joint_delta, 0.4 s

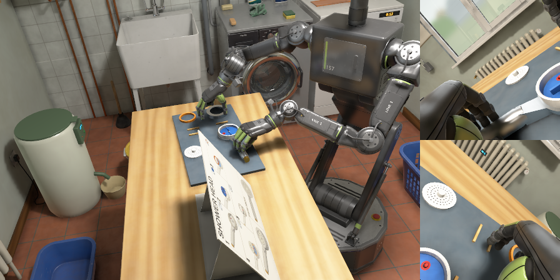R joints 32 61 -26 123 36 -100 69, 448 -364 940, 1 0 -100, 82 -57 1, 81, tips 15 -1 124, 23 95 126, 6 95 125, -10 40 66, -22 40 59. L joints 44 1 -68 94 -7 -61 53, 508 -171 897, 43 -24 -87, -76 42 -49, 19, tips 16 -29 124, 22 -62 126, 4 -63 125, -12 -62 122, -27 -58 110. Torso joints 407. Base. Camera 1352 600 1766, -54 -60 -58, -69 72 -10

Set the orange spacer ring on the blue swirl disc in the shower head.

R476549532422513538526501t500499500i500501500m500501500r500500500l500500500 L499500500498502502500485t503474490i499517493m500510496r500502499l500500500 B500500500
